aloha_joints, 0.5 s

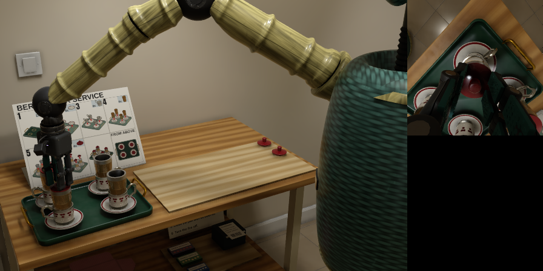R joints 125 -6 7 74 -3 -50 -59, 905 -94 162, 1 0 -100, 94 -35 1, 34. Torso joints 635. Base. Camera 269 997 809, 18 -90 -39, -98 -19 0
[2.181, -0.104, 0.117, 1.293, -0.053, -0.877, -1.029, 0.30, 0.635, 0.000, 0.000, 0.000]

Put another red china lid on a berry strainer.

[2.271, -0.064, 0.115, 1.390, -0.065, -0.872, -1.051, 0.30, 0.635, 0.000, 0.000, 0.000]
